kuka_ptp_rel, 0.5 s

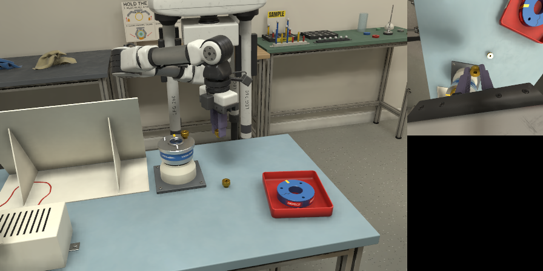R joints 64 106 -72 111 -68 101 -67, 663 -37 150, -1 0 -100, 88 48 -1, 21. Torso joints 556. Base. Camera 1557 -156 588, -89 7 -45, 10 99 -4

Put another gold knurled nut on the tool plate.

PTP_REL {A1 5.37, A2 -0.03, A3 0.12, A4 -6.42, A5 -1.58, A6 2.49, A7 -63.72}
GRIP(9.3)
SET_torso({t1 0.9})
